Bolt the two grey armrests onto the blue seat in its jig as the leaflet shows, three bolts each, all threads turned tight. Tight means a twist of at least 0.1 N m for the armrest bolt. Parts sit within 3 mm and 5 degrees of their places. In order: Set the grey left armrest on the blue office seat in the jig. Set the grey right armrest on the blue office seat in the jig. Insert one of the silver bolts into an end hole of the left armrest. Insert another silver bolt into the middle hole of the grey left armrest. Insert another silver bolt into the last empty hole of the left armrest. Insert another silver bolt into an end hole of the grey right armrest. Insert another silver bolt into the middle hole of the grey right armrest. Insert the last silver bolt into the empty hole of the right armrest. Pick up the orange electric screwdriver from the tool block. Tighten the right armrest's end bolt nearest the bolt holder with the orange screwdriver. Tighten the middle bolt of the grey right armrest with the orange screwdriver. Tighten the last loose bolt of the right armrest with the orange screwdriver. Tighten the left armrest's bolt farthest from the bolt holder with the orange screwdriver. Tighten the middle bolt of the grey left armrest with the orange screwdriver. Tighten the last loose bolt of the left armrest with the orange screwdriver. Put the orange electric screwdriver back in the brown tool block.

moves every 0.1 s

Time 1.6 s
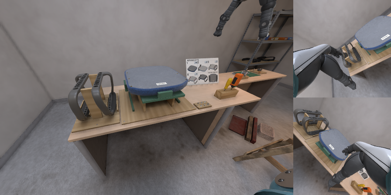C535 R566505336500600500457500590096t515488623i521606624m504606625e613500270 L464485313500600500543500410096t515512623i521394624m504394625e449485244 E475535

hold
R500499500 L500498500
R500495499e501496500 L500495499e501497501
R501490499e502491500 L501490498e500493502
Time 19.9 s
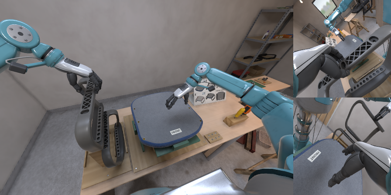C542 R545607351500600500405500469096t515488623i521606624m504606625e606563304 L443566331499600498405499468034t515477624i521428625m505428625e389541265 E483541

L553504511
L553504512500500501500
L553505512501500502500m500509498e531495521
L553507512i500519495e534495521
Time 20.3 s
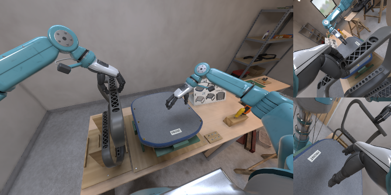C542 R545608351500600500405500470096t515488623i521606624m504606625e606563304 L465570336497600499405497468034t515477624i520428625m504428625e402541275 E483541

L543518510e528503516
L526535507500500501500e517516509
L510547505e507523504
L501553503500500502500e502526500
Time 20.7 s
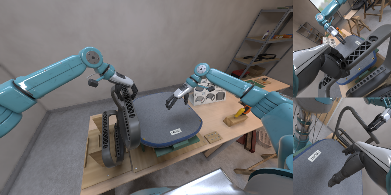C542 R545608351500600500405500469096t515488623i521606624m504606625e606563304 L475586340497600498405496468034t515477624i521428625m504428625e410546280 E483541

L499553502t502472491i499518495e501525499
L499552502e502526498
L501552503500500501500e507525500
L505550504
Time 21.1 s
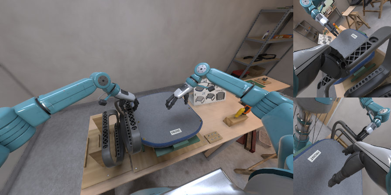C542 R545608351500600500405500469096t515488623i521606624m504606625e606563304 L475606341496600498405495468034t515477624i521428625m504428625e411558279 E483541

L514545506500500502500
L524536508t502473492i500517496m500508498
L526530508500500501500
L520528506
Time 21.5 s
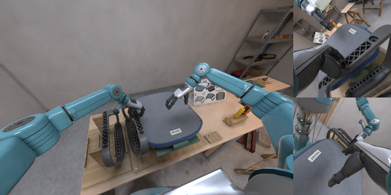C542 R545608351500600500405500469096t515488623i521606624m504606625e606563304 L484626344495600498405494468034t515477625i521428625m504428625e422566281 E483541

L511527504
L504523502t502474492i499516496
L501515500
L501506500t502475492
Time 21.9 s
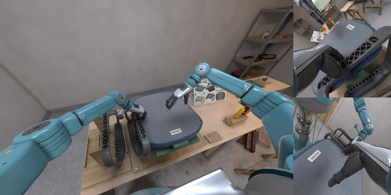C542 R545608351500600500405500469096t515488623i521606624m504606625e606563304 L486635345495600498405494468034t515477625i521428625m504428625e429572281 E483541

L500499500
hold
hold
L499501500
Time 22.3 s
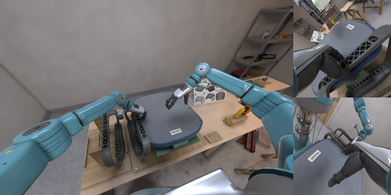C542 R545608351500600500405500469096t515488623i521606624m504606625e606563304 L486635345495600498405494468034t515477625i521428625m504428625e429572281 E483541

L498504500500500500500
L499506499
L500504499
L500501499
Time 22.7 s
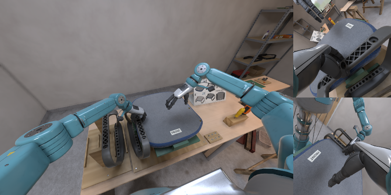C542 R545608351500600500405500469096t515488623i521606624m504606625e606563304 L486638345495600499405495468034t515477625i521428625m504428625e430573280 E483541

L500499500
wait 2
L501500500500500500500t500487497i500508498m500504499
Lt501500500i500501500m500501500
L501499500t500501500i500499500m500499500
Lt500501500i500498500m500498500
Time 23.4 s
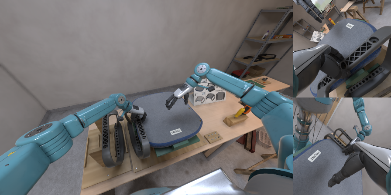C542 R545608352500600500405500470096t515488623i521606624m504606625e606563304 L486638345496600499405496468038t515480625i521428625m504428625e430574281 E483541

Li500497500m500497500
L500500500t500501500i500497500m500497500
Lt500507499i500493500m500493500
Lt500508499i500496500m500496500
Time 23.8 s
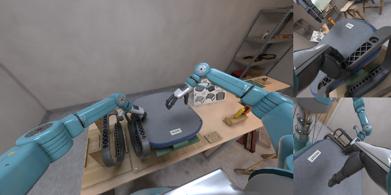C542 R545608352500600500405500470096t515488623i521606624m504606625e606563304 L486637345495600499405495468045t515483625i521423625m504423625e430573281 E483541

Lt500504499
hold
Rt500502501i500498501m500497500 L500499500t500498500
Rt500508501i500492501m500492500 L500490500
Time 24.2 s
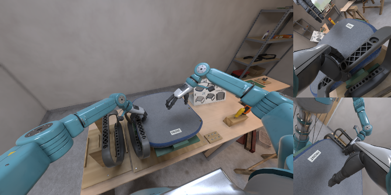C542 R545608352500600500405500469096t515489624i521604625m504604625e606563304 L486637345495600498405495468051t515486624i521421625m504421625e430573281 E483541

Rt500511501i500489501m500488500 L500478500e490486503
Rt500512500i500488500m500488500 L499465499
Rt500512500i500489500m500488500 L495458498500499500500
Rt500512500i500489500m500488500 L481462492500498500500
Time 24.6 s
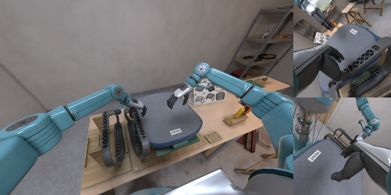C542 R545608352500600500405500469069t515505624i521588626m504589625e606563304 L485622344495600499406495467050t515486624i521421625m504421625e424566282 E483541

Rt500503500i500495500m500493500 L466472485500497499500
Rt500510500i500495500m500498500 L456482481500496499500
R497500499t500502500i500498500m500498500 L453490478499495499500e451494476
R489500498t500504500i500496500m500496500 L452494478499495499500e454494473
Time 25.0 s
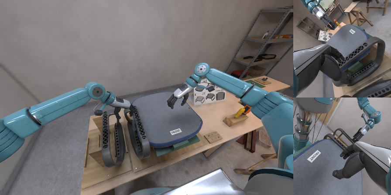C542 R545608351500600500405500470056t515513624i521582626m504584625e606563304 L469615337496600499408496462050t515486624i521421625m504421625e404563274 E483541

R477499496t500508499i500493499m500496499 L452495478500495500500
R463499494t501522497i500485498m500492499 L452494478500495500500
R453499492t500502500i500498500m500498500 L452494478499495499500
R449499490500499500500t500493501i500505501m500501501 L452494478499495499500
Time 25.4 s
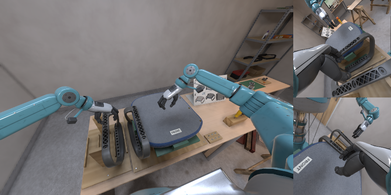C542 R528607348500600500405500469038t516523624i521574625m504577625e600565308 L446612326497600499411497454050t515486624i521421625m504421625e387561260 E483541

R448499490 L452494479500495499500
R448499490 L452494479500495500500e474490464
R448499491 L452494478499495500500
R448500491e467502514 L452494478500495500500
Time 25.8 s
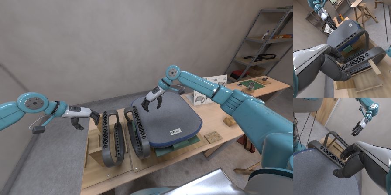C542 R508607344500600500405500469049t515515625i521579626m504579626e587568314 L428610318498600499414498448050t515486624i521421625m504421625e376558244 E483541

R448502491501499500500 L453494478500495499500
R448503491 L453494478500495499500
R448505491 L452494479500495500500
R449507491500500501500 L452494479500495500500
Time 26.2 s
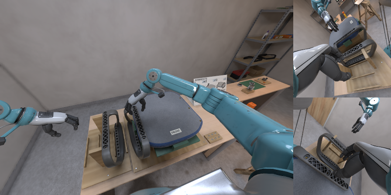C542 R483609340501600500405501468049t515515625i521579626m504579626e570570319 L405607307499600500419499441050t515486624i521421625m504421625e370555228 E483541

R449509491 L453494479499495499500
R449511492 L454494479499495499500
R449512492 L456495480500496500500
R449512492e454498496 L465496484500497500500
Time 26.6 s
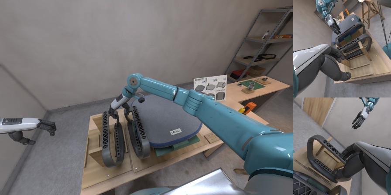C542 R461614336500600499405500468049t515515625i521579626m504579626e550572319 L386604298500600500423500436050t515486624i521421625m504421625e368553215 E483541

R450513492 L476497489500497500500
R451513493 L488498494
R454512493e452493487 L496500498
R463509495e461489488
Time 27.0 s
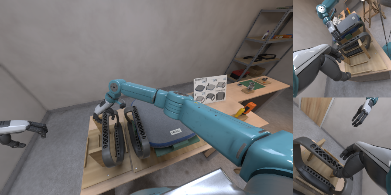C542 R443619333500600499405500468050t515515625i521579626m504579626e529569314 L381604296500600500424500434050t515486624i521421625m504421625e367551212 E483541

R475507497e472490491 L500500501
R487503499
hold
hold
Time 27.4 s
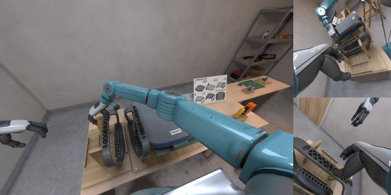C542 R436620332500600500405500468050t515515625i521579626m504579626e521566311 L381604296500600500425500434050t515486624i521421625m504421625e367552212 E483541

hold
R500513500499500500500e496501498
R500525501e491503495
R500532501499500499500e488505490
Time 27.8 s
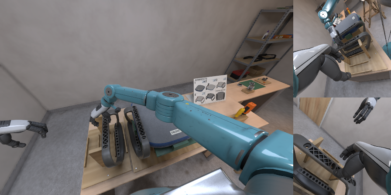C542 R436627332500600499405500468050t515515625i521579626m504579626e520567310 L381604296500600500424500434050t515486624i521421625m504421625e367552212 E483541

R500532500
R500528500
R500521500
R500512500
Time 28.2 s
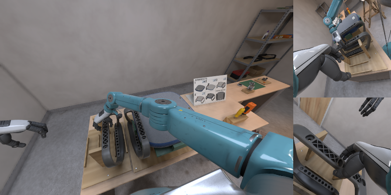C542 R436638332501600498405500468050t515515625i521579626m504579626e514570305 L381604296500600500424500434050t515486624i521421625m504421625e367552212 E483541

R500504500500500500500
hold
hold
Rt500506500i500494500m500494500
Ri500489500m500489500
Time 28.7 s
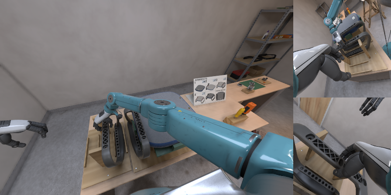C542 R436638332501600498405500468043t515518625i521575626m504576626e513571304 L381604296500600500424500434050t515486624i521421625m504421625e367552212 E483541

Rt500506500i500495500m500494500
Rt500505500m500494500
Rt500512497i500492498m500497498
Rt502523494i499483496m500492497
Rt503533489i499477493m500488496
hold
Rt503533489i499477493m500487496
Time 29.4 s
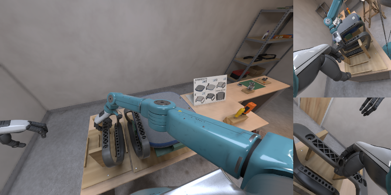C542 R436638332501600498405500468034t515522624i521571625m504571625e513571304 L381604296500600500424500434050t515486624i521421625m504421625e367552212 E483541

hold
Rt503532489i500478493m501488496
Rt503530490i500480494m501489496
Rt502528492i500481495m501490497
R500494500t502525493i500482495m500491497
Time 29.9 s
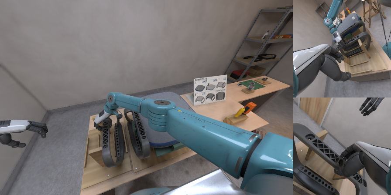C542 R436638332501600498405500468034t515522624i521570625m504571625e513571304 L381604296500600500424500434050t515486624i521421625m504421625e367552212 E483541

R500483500t502524493i500483495
R499469500t502523494i499484496
R499457500t502522494i499486496m500492497
R500448499m500493498
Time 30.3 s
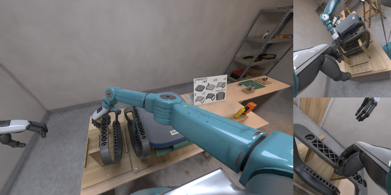C542 R436630332501600498405500468035t516521625i521570625m504571625e519567309 L381604296500600500424500434050t515486624i521421625m504421625e367551212 E483541

R500445499t501521494e512472515
R500445500t501523494e508467512
R500445500t501524493i500485496m501492498e504465509
R500445500t502526493i500484496e501466506
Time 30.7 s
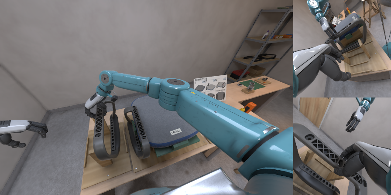C542 R436604332500600498405500468035t515521624i521570625m504570625e523555315 L381604296500600500425500434050t515486624i521421625m504421625e367552212 E483541

R500445500e501469502
R500445500e497468500
R500446499e498465497
R503446500e499466497
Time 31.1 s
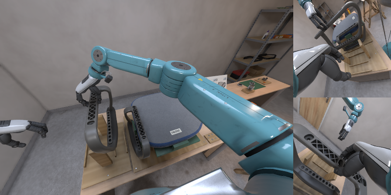C542 R436582332500600498405500468035t515521624i522570625m505571625e523541316 L381604296500600500424500434050t515486624i521421625m504421625e367552212 E483541

R508447501t502525493i499485496e501469497
R520459503
R536475507
R548489509
